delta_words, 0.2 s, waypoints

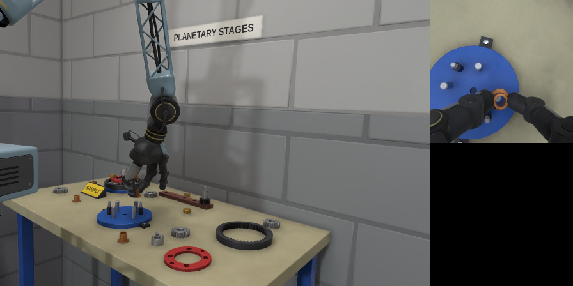R -227 259 960, -31 92 25, 46 -8 88, 13, tips 0 -20 176, 30 95 176, 0 16 178, -30 94 176. Base. Camera 348, 1 11 99, 100 -5 0

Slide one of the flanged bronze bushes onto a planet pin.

R left 1 down 8 near 1 tipaway 0 close 13t500513495i500500500m500479491r500500500 B500500500
